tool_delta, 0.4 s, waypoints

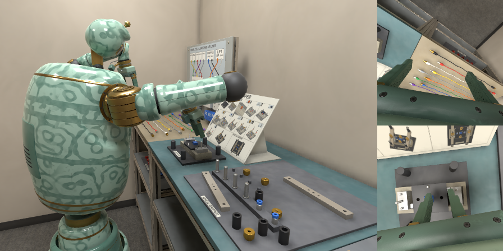R 50 283 1005, 35 92 17, 46 -1 -89, 32. L -305 115 1269, 16 98 13, -65 1 76, 110. Base. Camera 388, 0 24 97, 100 0 0

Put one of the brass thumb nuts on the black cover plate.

R516625523517478450503 L500500500500500500500
